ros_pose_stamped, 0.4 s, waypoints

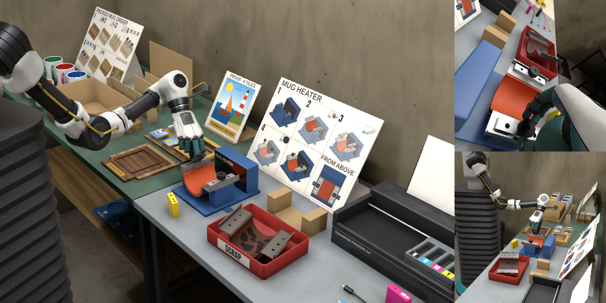R 451 -388 111, 0 0 -100, -51 -86 0, 24, tips 15 27 124, 23 66 125, 6 65 124, -10 43 56, -22 42 52. Base. Camera -769 -1297 952, 74 48 -48, 54 -84 0
pose: {position: {x: 0.4510, y: -0.3884, z: 0.1110}, orientation: {x: 0.964, y: -0.266, z: -0.001, w: 0.001}}
gripper: {position: 0.0238}
thumb: {thumb_x: 0.0149, thumb_y: 0.0266, thumb_z: 0.1241}
index: {index_x: 0.0235, index_y: 0.0656, index_z: 0.1250}
middle: {middle_x: 0.0059, middle_y: 0.0653, middle_z: 0.1244}
ring: {ring_x: -0.0100, ring_y: 0.0431, ring_z: 0.0559}
little: {little_x: -0.0223, little_y: 0.0416, little_z: 0.0516}
base: {forward: 0.0000, left: 0.0000, turn_left: 0.000}

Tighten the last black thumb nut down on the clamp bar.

pose: {position: {x: 0.4509, y: -0.3882, z: 0.1108}, orientation: {x: 0.990, y: 0.144, z: -0.003, w: -0.002}}
gripper: {position: 0.0291}
thumb: {thumb_x: 0.0158, thumb_y: 0.0241, thumb_z: 0.1241}
index: {index_x: 0.0235, index_y: 0.0686, index_z: 0.1250}
middle: {middle_x: 0.0059, middle_y: 0.0683, middle_z: 0.1244}
ring: {ring_x: -0.0100, ring_y: 0.0421, ring_z: 0.0569}
little: {little_x: -0.0218, little_y: 0.0416, little_z: 0.0520}
base: {forward: 0.0000, left: 0.0001, turn_left: 0.000}
